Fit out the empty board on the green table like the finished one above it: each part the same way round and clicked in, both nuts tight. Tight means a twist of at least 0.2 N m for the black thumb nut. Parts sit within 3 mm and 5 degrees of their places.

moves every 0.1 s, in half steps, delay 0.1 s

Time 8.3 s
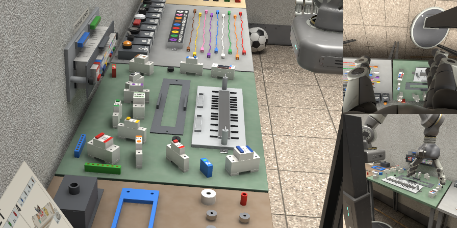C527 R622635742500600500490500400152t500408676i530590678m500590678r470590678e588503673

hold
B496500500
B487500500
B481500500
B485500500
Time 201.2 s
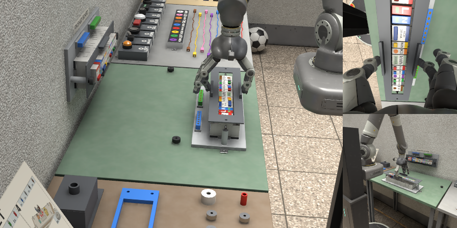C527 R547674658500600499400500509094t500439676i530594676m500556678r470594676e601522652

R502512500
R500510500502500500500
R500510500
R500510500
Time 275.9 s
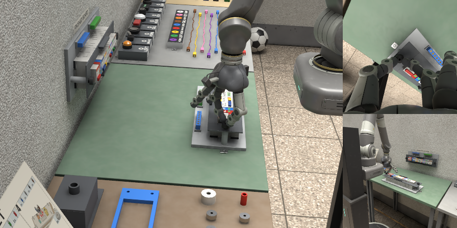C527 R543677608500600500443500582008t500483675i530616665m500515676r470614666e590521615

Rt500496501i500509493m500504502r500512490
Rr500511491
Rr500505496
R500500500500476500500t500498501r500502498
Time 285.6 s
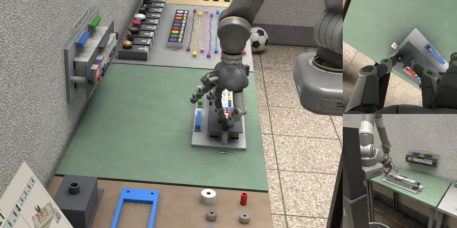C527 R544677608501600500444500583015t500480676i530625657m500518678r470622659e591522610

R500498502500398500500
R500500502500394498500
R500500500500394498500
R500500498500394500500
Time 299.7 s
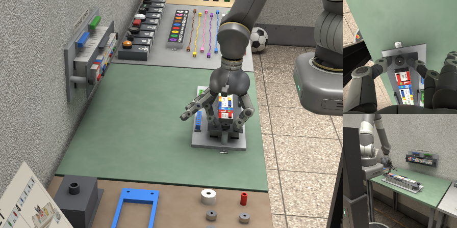C527 R543681608499600500405499531038t500467676i530621661m500528678r470622659e588524605

Rt500500501i500505496r500503497
Rr500504496
R500492502t500501500
R498478502t500501500
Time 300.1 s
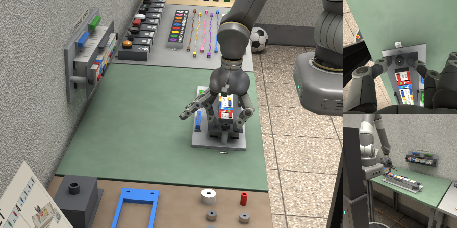C527 R543681608500600500405500531038t500467676i530623658m500528678r470622660e588524605

R494454500t500493499m500509500
R484426499t500490499m500513500
R476408503t500491500m500511500
R466400504
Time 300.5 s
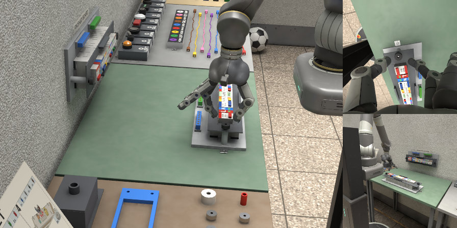C527 R542671608499600500405499531049t500462676i530624657m500535678r470622660e598520610

R460402504
R460414502
R466440502
R480478501
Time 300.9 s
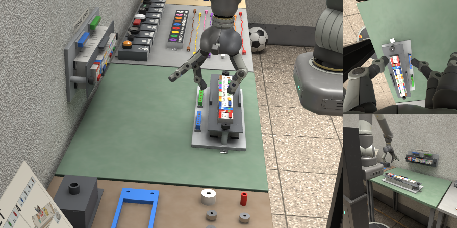C527 R533648609499600500405499531059t500458676i530625657m500540678r470622660e609517621

R490504500
R496510500
R500508500
hold
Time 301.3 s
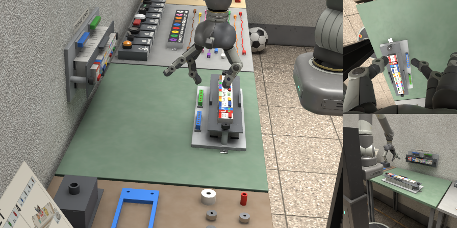C527 R531648609500600500405500531060t500458676i530625657m500541678r470622660e608517619

hold
hold
hold
hold
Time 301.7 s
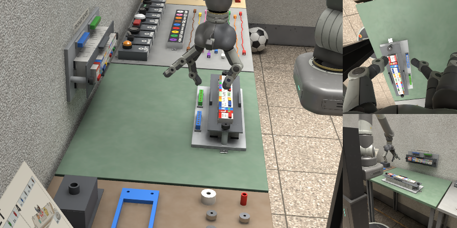C527 R531648609499600500405499531060t500458676i530625657m500541678r470622660e608517619

hold
hold
hold
hold
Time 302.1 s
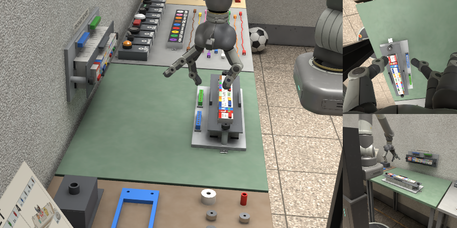C527 R531648609499600500405499531060t500458676i530625657m500541678r470622660e608517619

done
